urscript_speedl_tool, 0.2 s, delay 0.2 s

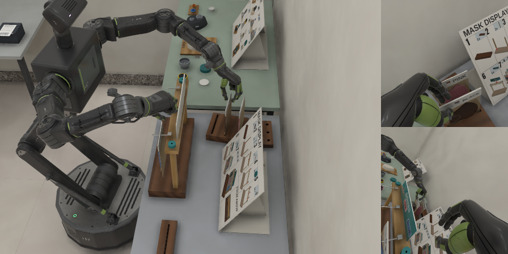R -116 1038 1108, 24 94 24, 67 -34 66, 20, tips 15 29 125, 24 64 126, 7 64 125, -10 40 66, -22 39 60. L 126 1323 1500, -7 95 -31, -97 1 25, 16, tips 15 -31 124, 24 -62 125, 6 -63 125, -10 -40 66, -21 -39 59. Base. Camera 1508, -3 71 71, 100 4 0

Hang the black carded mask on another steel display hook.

speedl(in_tool([0.000, 0.000, 0.000, 0.00, 0.00, 0.00]), a=5) # right
rq_move(201) # right
set_thumb([0.000, 0.000, 0.000]) # right
set_index([0.000, 0.000, 0.000]) # right
set_middle([0.000, 0.000, 0.000]) # right
set_ring([0.000, 0.000, 0.000]) # right
set_little([0.000, 0.000, 0.000]) # right
speedl(in_tool([0.000, 0.000, 0.000, 0.00, 0.00, 0.00]), a=5) # left
rq_move(232) # left
set_thumb([0.000, 0.001, 0.004]) # left
set_index([0.000, 0.001, 0.004]) # left
set_middle([0.000, 0.002, 0.004]) # left
set_ring([0.001, -0.004, 0.001]) # left
set_little([-0.002, -0.005, -0.001]) # left
set_base([0.000, 0.000, 0.00])
